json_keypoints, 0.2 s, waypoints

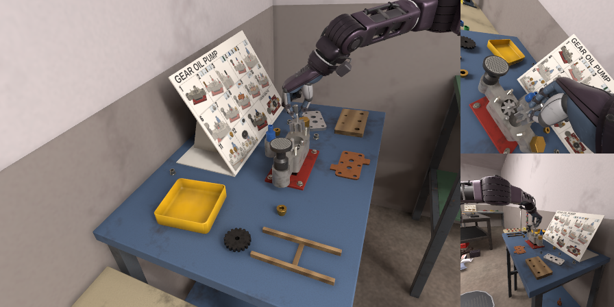R 551 -249 154, -1 0 -100, 99 11 -1, 1, tips 13 30 104, 20 45 105, 5 44 105, -9 36 47, -19 36 43. Base. Camera 493 432 518, 27 -77 -57, -96 -27 -10
{"arm": {"points": [552.3, -249.3, 274.3, 540.4, -250.4, 154.5, 561.7, -248.1, 154.2], "thumb": [12.6, 30.5, 103.8], "index": [19.9, 45.0, 104.9], "middle": [4.8, 44.0, 104.8], "ring": [-8.7, 36.0, 47.3], "little": [-18.7, 35.5, 42.5]}, "base": [0.0, 0.0, 0.000]}

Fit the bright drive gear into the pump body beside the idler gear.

{"arm": {"points": [551.6, -250.9, 253.2, 541.0, -251.5, 133.2, 560.9, -249.4, 133.1], "thumb": [12.5, 36.6, 101.8], "index": [19.0, 41.5, 104.2], "middle": [4.4, 40.8, 102.5], "ring": [-8.7, 36.0, 47.8], "little": [-18.4, 35.6, 42.4]}, "base": [0.0, 0.1, 0.000]}
